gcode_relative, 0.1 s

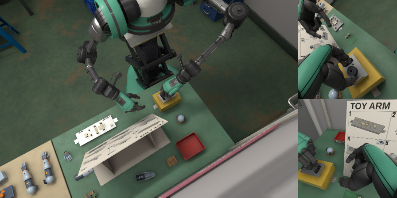R 404 -260 153, 1 65 -76, 100 -1 1, 26, tips 15 18 124, 15 75 125, 6 43 74, -10 40 66, -21 39 60. L 411 -94 105, 2 1 -100, 16 99 2, 32, tips 15 -24 124, 24 -70 125, 6 -70 125, -10 -40 65, -21 -38 58. Base. Camera 789 -367 1070, -38 15 -91, 49 87 -6

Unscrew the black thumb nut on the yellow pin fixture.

T1 G91 G1 X0.0 Y0.0 Z0.0 A0.0 B0.0 C0.0 S25.6
T2 G91 G1 X-0.1 Y-0.9 Z-0.1 A0.0 B-0.1 C-11.2 S32.0
T2 M100 (little) -0.4 -1.1 1.1
